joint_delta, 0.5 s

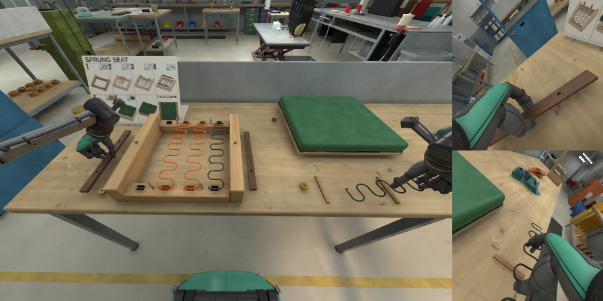R joints 42 99 -50 112 56 -81 109, 390 -553 61, 0 4 -100, 8 -100 -4, 73, tips 15 3 124, 24 95 125, 6 88 125, -10 41 58, -21 41 53. L joints 76 61 -75 89 45 -101 114, 529 447 38, -1 1 -100, -2 -100 -1, 19, tips 15 -29 124, 24 -62 125, 7 -63 125, -9 -40 59, -21 -40 54. Torso joints 216. Base. Head 0 38. Camera 154 0 465, 68 0 -73, 0 -100 0

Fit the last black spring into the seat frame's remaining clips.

R542440584599500421409485t502521499i499484501m500496500r499502497l500501498 L556484520572533385524485t502479493i498510497m499511496r499498498l500499499 T501 B500500500
